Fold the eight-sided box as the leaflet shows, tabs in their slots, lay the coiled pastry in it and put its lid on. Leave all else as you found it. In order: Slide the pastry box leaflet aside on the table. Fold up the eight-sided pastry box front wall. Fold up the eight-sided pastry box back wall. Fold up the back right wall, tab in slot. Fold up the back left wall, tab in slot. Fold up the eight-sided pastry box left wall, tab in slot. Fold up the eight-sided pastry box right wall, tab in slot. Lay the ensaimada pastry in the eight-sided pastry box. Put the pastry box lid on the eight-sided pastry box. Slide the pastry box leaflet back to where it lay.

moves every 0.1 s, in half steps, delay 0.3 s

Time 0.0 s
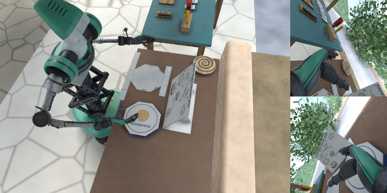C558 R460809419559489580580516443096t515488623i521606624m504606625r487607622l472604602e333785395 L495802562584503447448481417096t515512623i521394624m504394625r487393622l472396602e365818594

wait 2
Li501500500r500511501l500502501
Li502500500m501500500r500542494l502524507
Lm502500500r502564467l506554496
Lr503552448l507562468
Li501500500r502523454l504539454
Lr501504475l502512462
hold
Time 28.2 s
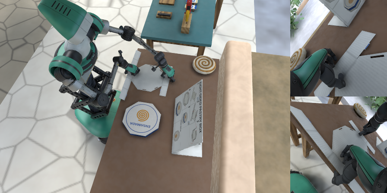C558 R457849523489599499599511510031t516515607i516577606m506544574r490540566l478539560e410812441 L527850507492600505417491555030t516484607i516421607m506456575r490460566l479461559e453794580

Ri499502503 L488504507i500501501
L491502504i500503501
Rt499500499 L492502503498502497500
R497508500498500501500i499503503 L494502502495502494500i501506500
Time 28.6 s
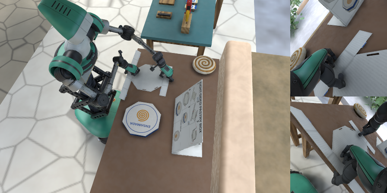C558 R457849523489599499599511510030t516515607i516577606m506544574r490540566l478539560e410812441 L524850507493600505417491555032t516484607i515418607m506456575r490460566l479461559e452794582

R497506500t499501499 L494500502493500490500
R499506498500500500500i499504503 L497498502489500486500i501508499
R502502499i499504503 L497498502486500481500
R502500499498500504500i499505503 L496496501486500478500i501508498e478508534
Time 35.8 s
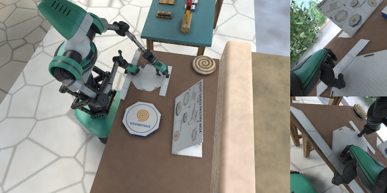C558 R457849524489599500599511510030t516516607i516578607m506544574r490540566l478539560e410813442 L519844509523596484420528553030t516485607i516422607m506456575r490460566l479461559e440798600

R519480496499500498500 L496500501
R519474496500500490500i500500499 L496500501
R519474496502500483500t500499500i501494497
R521480494501500482500i501493496 L496498501
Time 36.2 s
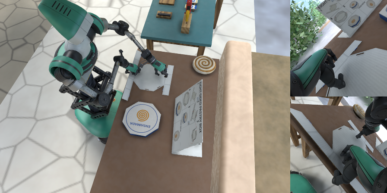C558 R460846523489599499599511510034t515516607i514586611m506544574r490540566l478539560e412811441 L517844509523596484420528553030t516485607i516422608m506456575r490460566l479461559e439798601

R522486493501500482500 L494500499
R524492492502500486500 L493502500501500502500
R522498493501500492500i500499500 L491502502504500505500
R519502496501500494500 L490500503506500508500
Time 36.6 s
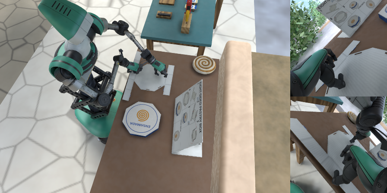C558 R465842522503600500599497510031t515515607i516579608m506544574r490540566l478539560e413810439 L516843510523596484420528554030t516485607i516422608m506456575r490460566l479461559e439798601

R515504496 L491498504507500510500
R510502497 L494498502503500508500
L497498500502500506500
R494500502 L503498500
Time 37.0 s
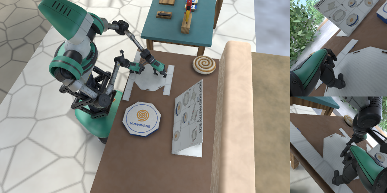C558 R470842521507600501599493510031t515515607i516578608m506544574r490540566l478539560e413809438 L514844510518598488419522554030t516485607i516422608m506456575r490460566l479461559e440797601

R485500504 L510496497
R475502506499500506500 L521492494
R469502508500500513500 L527492492e516490485
R464502509499500518500 L533494490
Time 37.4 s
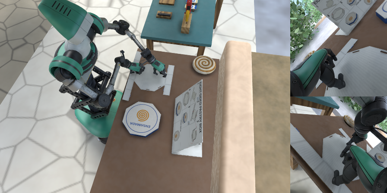C558 R469842521507600501599493510031t515515607i516578608m506544574r490540566l478539560e412810438 L515843510515598489418519555030t516485607i516422608m506456575r490460566l479461559e441797601

R464500509498500517500 L536494491
R464496509498500511500e503502508 L534494492499500498500
R466488508500500503500 L531492492498500494500
R472474506501500492500 L522484493497500492500
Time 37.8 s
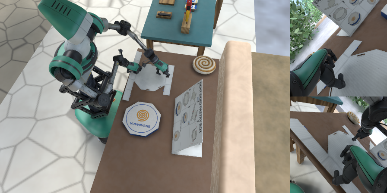C558 R461842523496600500599504510031t515515607i516578608m506544574r490540566l478539560e411811441 L521842508515598489418519555030t516485607i516422608m506456575r490460566l479461559e445795596

R481464504501500484500 L513478498494500492500
R494456502501500484500 L503470500494500492500
R507454500500500487500 L494468502495500494500
R513462498 L492470503
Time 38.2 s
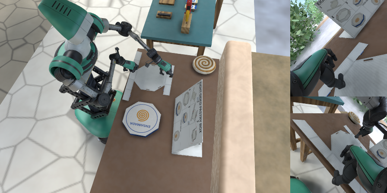C558 R456837524501600500599499510031t515515607i516578608m506544574r490540566l478539560e412811440 L527839507519597486419524554030t516485607i516422608m506456575r490460566l479461559e446795595

R513474498500498497500 L491478502499500498500
R508486497 L496486501
R503494498500500500500
hold
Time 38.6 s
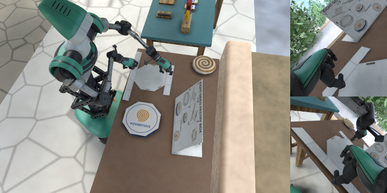C558 R458829524507600501599493511031t515515607i516578608m506544574r490540566l478539560e414809441 L526833507523596484420528554030t516485607i516422608m506456575r490460566l479461559e445794597

hold
R500514500 L507510500505500506500
R500528500500498500500 L517522500508498511500
R500544500e490504487 L528534501512496519500
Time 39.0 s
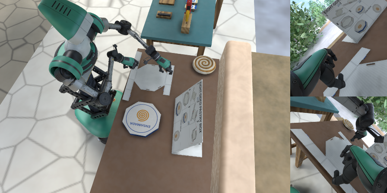C558 R458829524507600501599493511031t515515607i516578608m506544574r490540566l478539560e414809441 L525832507523596484420528554030t516485607i516422608m506456575r490460566l479461559e445794597

R497554500500496500500 L534542502515496524500
R497558500500496500500 L534544502516496525500
R497554500500496500500 L528544501518496524500
R500540500500498500500 L516538501516498521500
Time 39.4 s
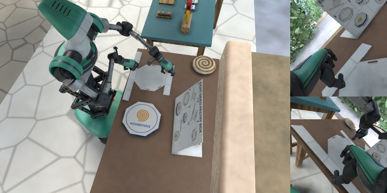C558 R458837524507600501599493512031t515515607i516578608m506544574r490540566l478539560e412810438 L531839508510599492416512553030t516485607i516422608m506456575r490460566l479461559e450793589

R497530500 L506532501512500519500
R498522501501500502500 L501526502509500516500
R503518500 L499520498508500511500
R507510500 L494512499505500506500
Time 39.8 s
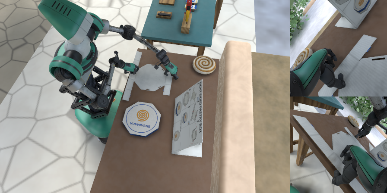C558 R458847524506600501599494514031t515515607i516578608m506544574r490540566l478539560e409812437 L534848509493600504415492553030t516485607i516422608m506456575r490460566l479461559e455791578

R510504497 L491506502
R515500496 L488506504i500499501
R518500497 L488506504
R516500498499500506500 L490506503
